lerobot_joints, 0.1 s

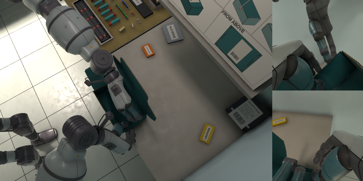R joints 50 37 -28 116 23 -100 126, 715 -242 81, 41 45 -79, 19 -89 -41, 17, tips 21 39 153, 30 77 155, 6 77 155. L joints 102 24 -105 85 1 9 62, 761 -191 77, 30 -50 -81, -5 84 -54, 20, tips 22 -37 153, 29 -78 154, 6 -78 154. Torso joints 465. Base. Camera 753 -398 934, 6 33 -94, 94 -34 -6
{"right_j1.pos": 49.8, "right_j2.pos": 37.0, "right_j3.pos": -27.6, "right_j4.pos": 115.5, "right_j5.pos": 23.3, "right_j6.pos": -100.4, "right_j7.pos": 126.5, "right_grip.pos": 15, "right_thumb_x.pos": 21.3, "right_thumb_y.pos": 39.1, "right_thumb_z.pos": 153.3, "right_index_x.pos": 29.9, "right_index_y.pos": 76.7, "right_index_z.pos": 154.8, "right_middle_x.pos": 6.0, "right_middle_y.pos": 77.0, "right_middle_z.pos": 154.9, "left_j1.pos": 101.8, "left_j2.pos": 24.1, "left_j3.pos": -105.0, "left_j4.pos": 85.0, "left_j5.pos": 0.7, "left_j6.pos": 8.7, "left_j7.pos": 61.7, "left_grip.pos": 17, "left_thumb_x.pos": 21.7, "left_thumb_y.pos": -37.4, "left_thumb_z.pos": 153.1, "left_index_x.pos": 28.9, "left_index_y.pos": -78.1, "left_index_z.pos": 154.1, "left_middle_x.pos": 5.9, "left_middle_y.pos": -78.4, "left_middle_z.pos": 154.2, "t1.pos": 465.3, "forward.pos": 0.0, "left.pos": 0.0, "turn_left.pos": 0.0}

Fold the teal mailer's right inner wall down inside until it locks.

{"right_j1.pos": 50.1, "right_j2.pos": 36.9, "right_j3.pos": -27.6, "right_j4.pos": 114.9, "right_j5.pos": 23.4, "right_j6.pos": -100.3, "right_j7.pos": 126.2, "right_grip.pos": 15, "right_thumb_x.pos": 21.4, "right_thumb_y.pos": 38.7, "right_thumb_z.pos": 152.8, "right_index_x.pos": 29.8, "right_index_y.pos": 76.5, "right_index_z.pos": 155.4, "right_middle_x.pos": 6.0, "right_middle_y.pos": 77.0, "right_middle_z.pos": 155.2, "left_j1.pos": 102.4, "left_j2.pos": 22.7, "left_j3.pos": -107.5, "left_j4.pos": 83.3, "left_j5.pos": 0.5, "left_j6.pos": 8.0, "left_j7.pos": 62.2, "left_grip.pos": 5, "left_thumb_x.pos": 21.7, "left_thumb_y.pos": -37.4, "left_thumb_z.pos": 153.1, "left_index_x.pos": 29.4, "left_index_y.pos": -53.5, "left_index_z.pos": 146.3, "left_middle_x.pos": 5.9, "left_middle_y.pos": -77.7, "left_middle_z.pos": 155.0, "t1.pos": 464.0, "forward.pos": 0.0, "left.pos": -0.1, "turn_left.pos": 0.0}
